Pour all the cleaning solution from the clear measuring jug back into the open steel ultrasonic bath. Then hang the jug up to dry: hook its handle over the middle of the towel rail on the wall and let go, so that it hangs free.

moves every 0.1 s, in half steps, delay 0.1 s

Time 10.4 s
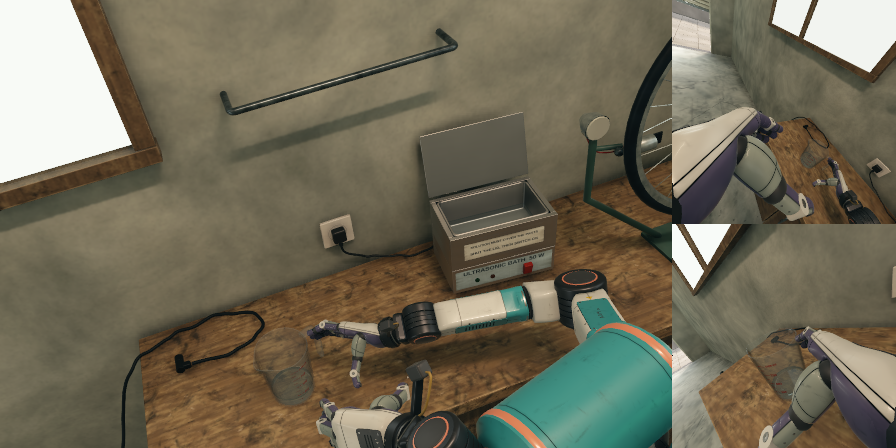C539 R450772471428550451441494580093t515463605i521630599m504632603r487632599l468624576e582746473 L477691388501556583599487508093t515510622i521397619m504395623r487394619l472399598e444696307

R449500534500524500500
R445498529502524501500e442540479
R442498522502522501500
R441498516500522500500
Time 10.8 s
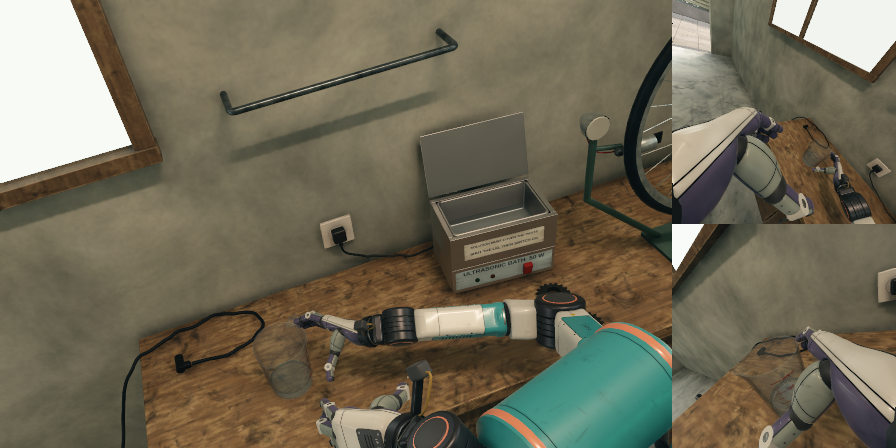C539 R438772478421550465456493589093t515463605i521631598m504632603r487632599l468624576e571755468 L477691388501556583599487508093t515510622i521397619m504395623r487394619l472399598e444696307

R442500515500522500500
R446498510500518500500i500499501
R461498508500514500500
R502494511501514503500
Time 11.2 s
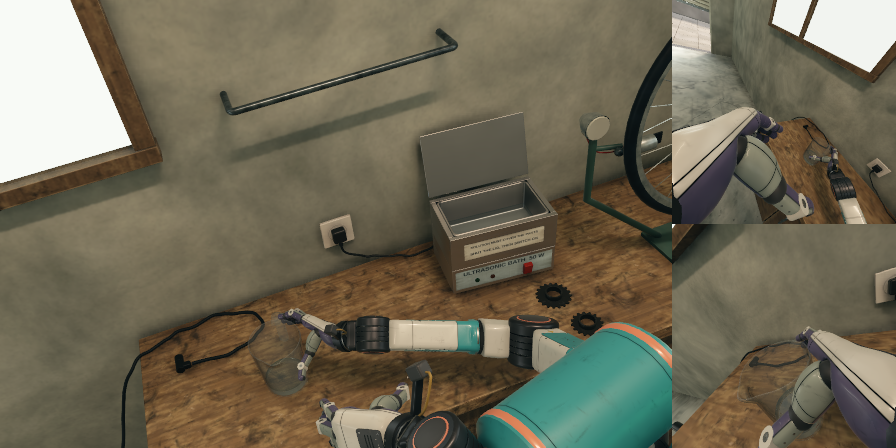C539 R427772481417550475468494594093t515463605i521631598m504632602r487632599l468624576e556762462 L477691388501556583599487508093t515510622i521397619m504395623r487394619l472399598e444696307

R541496510498514506500
R550500500496520514500
R544506488495526518500e528554461
R531514482495530518500e515560448
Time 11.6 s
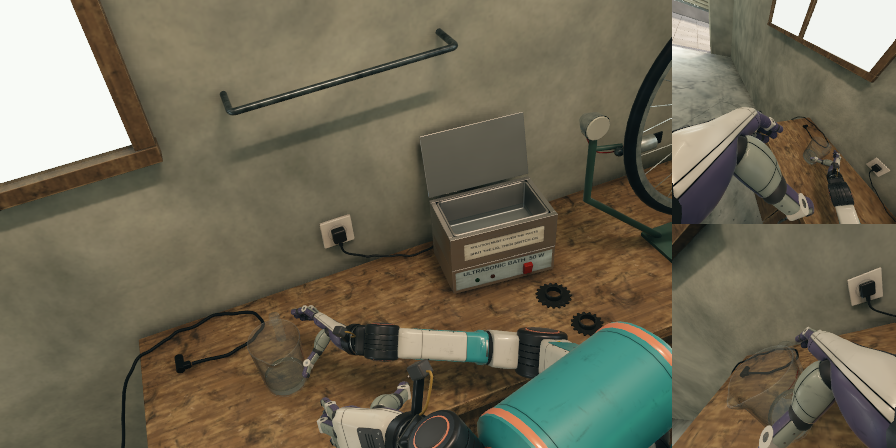C539 R433771483411543487483494598093t515463605i521630599m504632602r487632599l468624576e559767459 L478691389501556583599487507093t515510622i521397619m504395623r487394619l472399598e444696307

R523516484495530518500
R514522483494530520500
R507526483496530521500
R499528483498528518500
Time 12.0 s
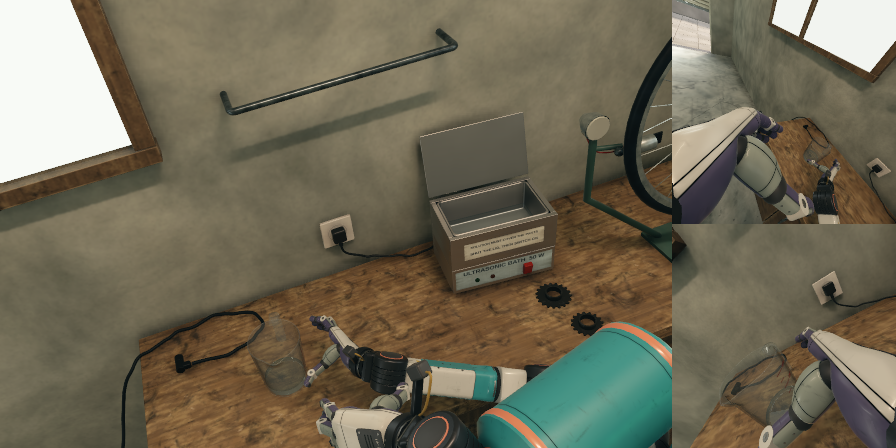C539 R437775481405530506506497600093t515463605i521630599m504632602r487632599l468624576e561780446 L477691388501556583599487508093t515510622i521397619m504395623r487394619l472399598e444696307

R497524486499526516500
R498516492500518512500
R501512496500510507500
R499504497499506504500e496502492
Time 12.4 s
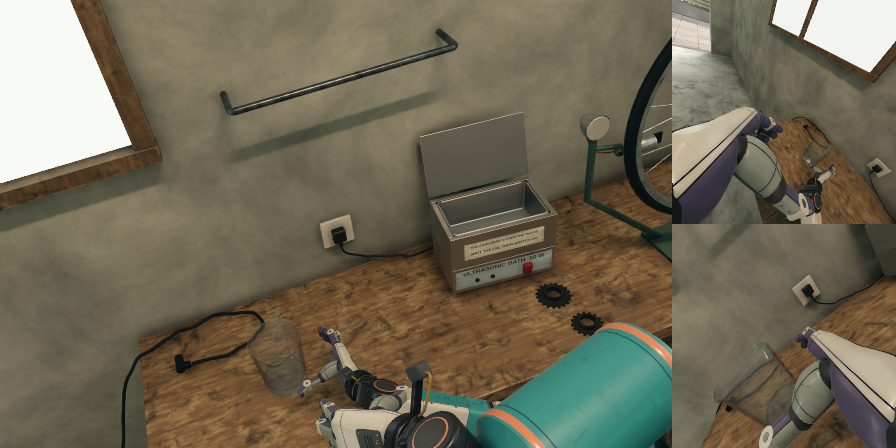C539 R437779479404521521521499598093t515463605i521630599m504632602r487632599l468624576e555789431 L477691388501556583599487508093t515510622i521397619m504395623r487394619l472399598e444696307

hold
hold
hold
hold
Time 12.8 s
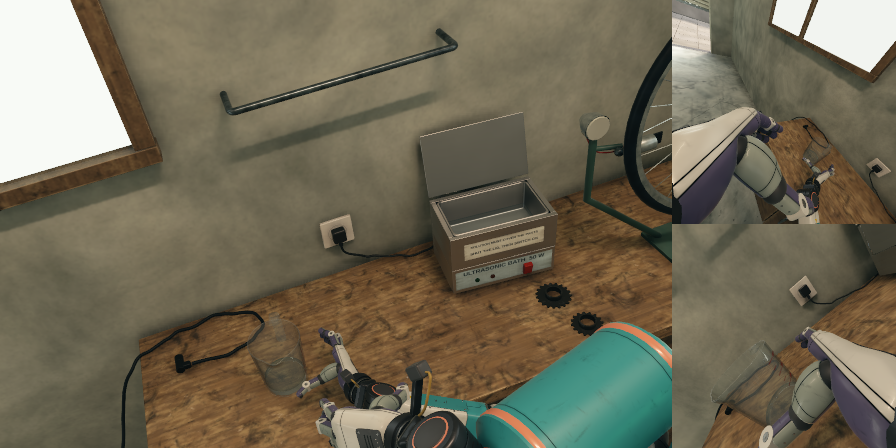C539 R437780479405519523524500597093t515463605i521630599m504632602r487632599l468624576e554789430 L477691388501556583599487508093t515510622i521397619m504395623r487394619l472399598e444696307

hold
R504496498 L503498499
R503498499
R502498501
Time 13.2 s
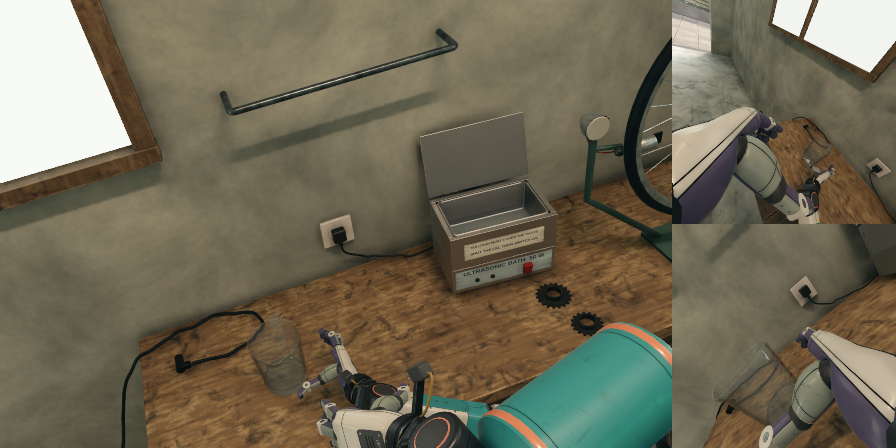C539 R437779478405519523523500597093t515463605i521630599m504632602r487632599l468624576e555789430 L477691388501556583599487508093t515510622i521397619m504395623r487394619l472399598e444696306

R502498501
hold
Rm500500501r500500501l500499501
R494506501500502500500t500503502i500497504m500496504r500497504l501497504
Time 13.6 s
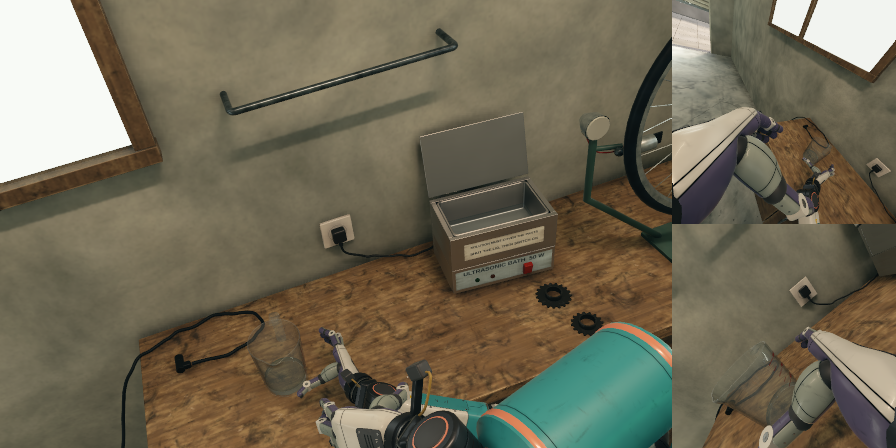C539 R437779478405519523524500597093t515463605i521630599m504632602r487632599l468624576e555789430 L477691388501556583599487508093t515510622i521397619m504395623r487394619l472399598e444696307

R486514503500508500500t500507504i500493506m500493507r500493507l502495507
R471522507500514500500t500509508i500490509m500490509r500490509l503493509
R462530511498518499500t500509508i500494505r500494505l502493508
R459526511498518499500t500504504i500495504m500495504r500494505l501497503
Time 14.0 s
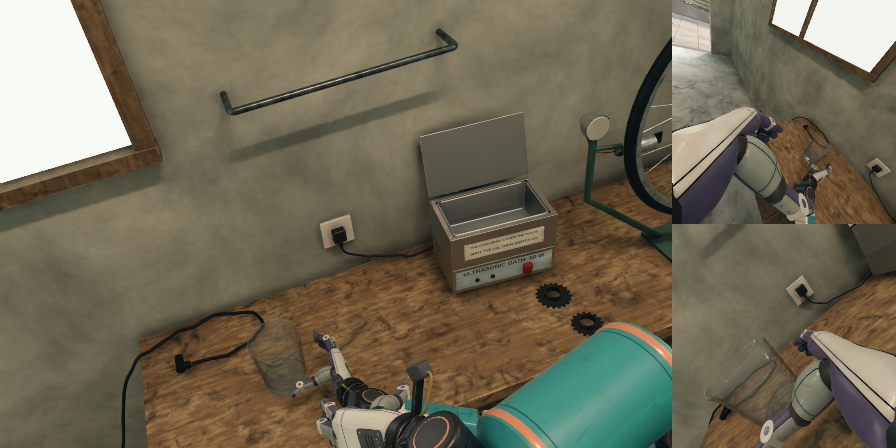C539 R434782480406519528529500596093t515468609i521624605m504626609r487626606l470619583e550789427 L477691388501556583599487508093t515510622i521397619m504395623r487394619l472399598e444696307

R460516510500514500500t500502502i500496503m500496503r500496503l501497503 L500500500
R465506510500508500500t500503502i500499501m500499500
R473502509501504498500t500507504i500497502m500498501r500496502l501496504
R481500507t500501500i500497502m500497502r500496503l500500501
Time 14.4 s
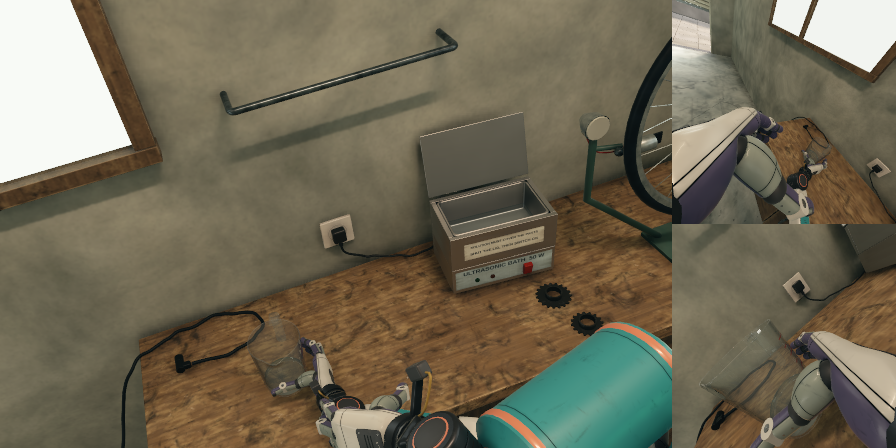C539 R424786483410520538539500592093t515474615i521619609m504620613r487620611l471614588e537786423 L477691388501556583599487508093t515510622i521397619m504395623r487394619l472399598e444696307

R489500505500502500500t500503500i500495503m500496503r500495504l500498502
R495500504i500496503m500496503r500496503l500496504
Rt500502500i500496503m500496503r500494504
Rt500502500i500496503m500496503r500493504l500496504
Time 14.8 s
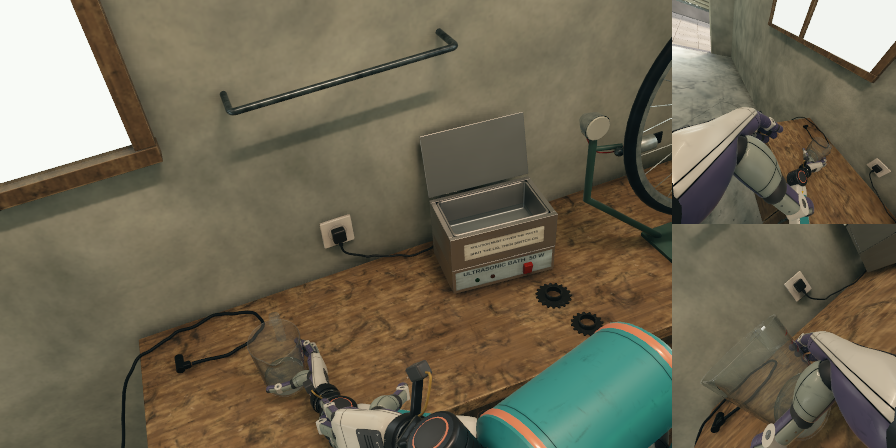C539 R422787484410520539540500592093t515479616i521615612m504616616r488615614l471612591e533784423 L477691388501556583599487508093t515510622i521397619m504395623r487394619l472399598e444696307

Rt501504502i500501499m500496503l500496503
Rt500504502m500495503r500493503l500496503
Rt500504502m500495503r500494502l500494504
R501498498t500503502i500501500m500495503r500499500l500493504
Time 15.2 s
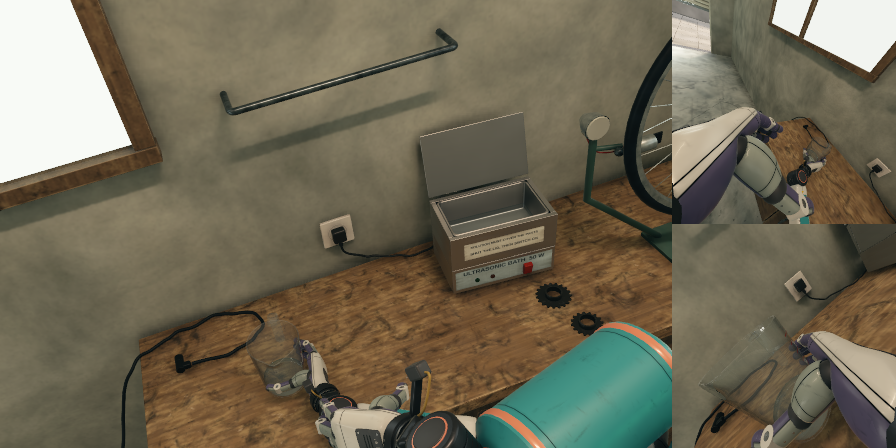C539 R422787484410520539540500592093t515482618i521615612m504610620r488608618l472606596e533784423 L477691388501556583599487508093t515510622i521397619m504395623r487394619l472399598e444696307

Rt500503502i500501500m500495502
R498500499t500503502m500495502
R497500498t500504502m500499500r500502499l500501500
Rt500503501i500498501r500502499l500502499
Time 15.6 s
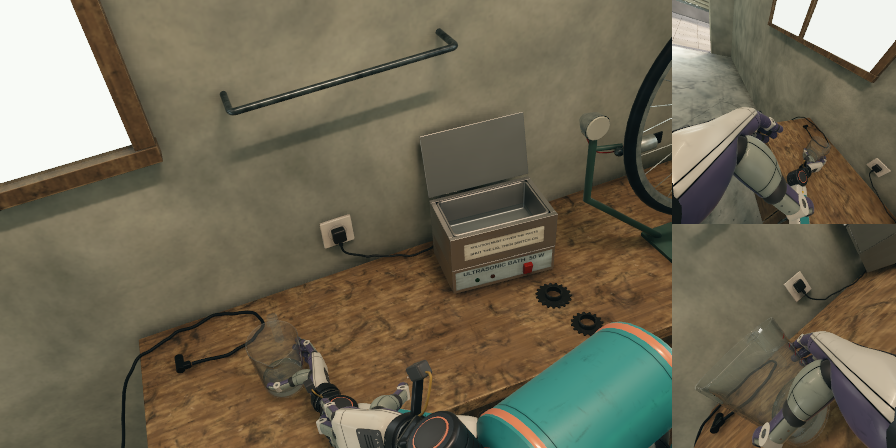C539 R422787484410520539540500592093t515485620i521616612m504606622r488607618l472599599e533784423 L477691388501556583599487508093t515510622i521397619m504395623r487394619l472399598e444696307

Rt500513503i500492504m500495501r500501500
R500496500t501526503i500486505m500490502r500499501
R502492501t501534502i500484505m500486502r500497501
R503482502m500484502r500495502
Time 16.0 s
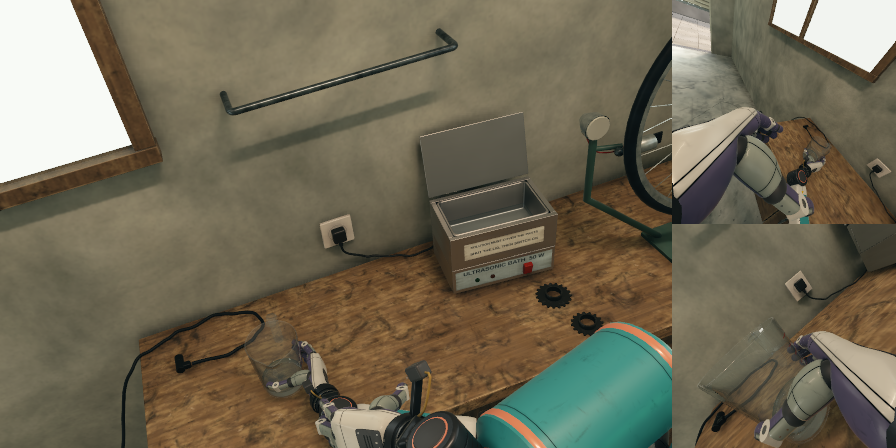C539 R422786484410520539540500592093t514490621i521609615m504608622r488608618l471602598e533783423 L477691388501556583599487508093t515510622i521397619m504395623r487394619l472399598e444696307

R503474502t502531502i500487504m501483503l500499500e503498509
R503468499i500486504m501482503e501496510 L503498499
R501466498
R500470500m501483502
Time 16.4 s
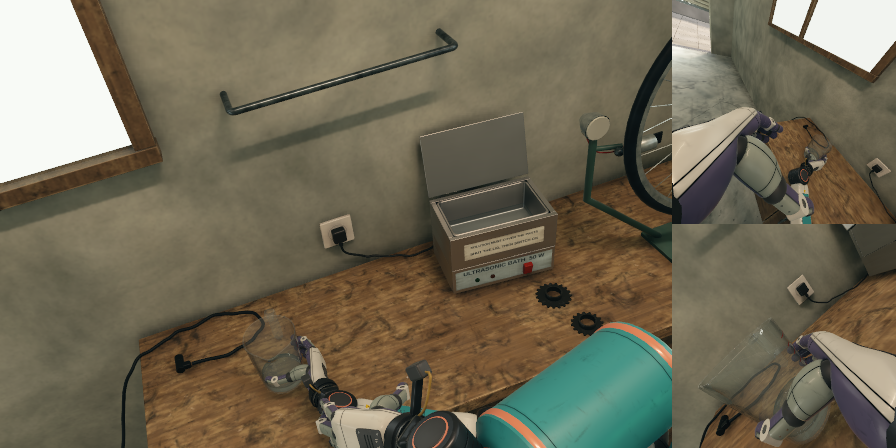C539 R422782484410520539540500592093t514491621i521609615m503608622r487607619l472601599e533783424 L477691388501556583599487508093t515510622i521397619m504395623r487394619l472399598e444696307

R500480500
R501488498
hold
hold
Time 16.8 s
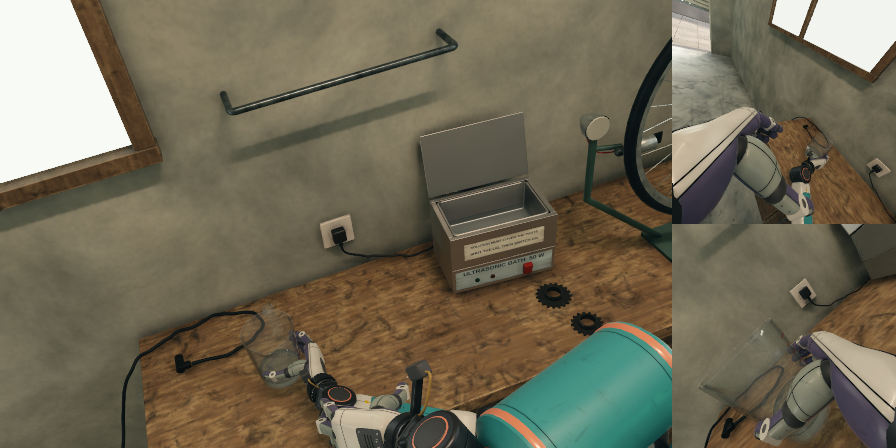C539 R422778484410520539540500592093t515491622i521609615m503607622r487606619l471601598e533783425 L477691388501556583599487508093t515510622i521397619m504395623r487394619l472399598e444696307

hold
R502498501
R504494501
R508486503502502501500
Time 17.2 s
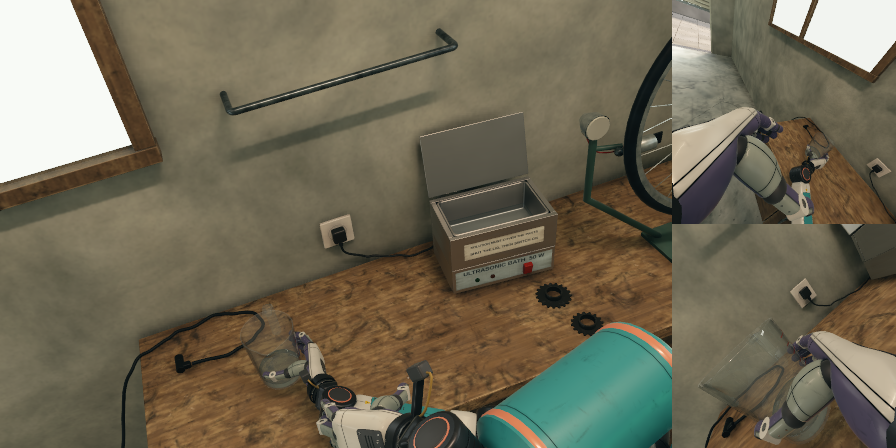C539 R422778483410520539540500592093t515491622i521609615m503608622r487606619l471601598e533783424 L478691388501556583599487508093t515510622i521397619m504395623r487394619l472399598e444696307

R519476508502504501500
R539458516502510501500
R558448524502516501500
R571442527502520501500e527506518
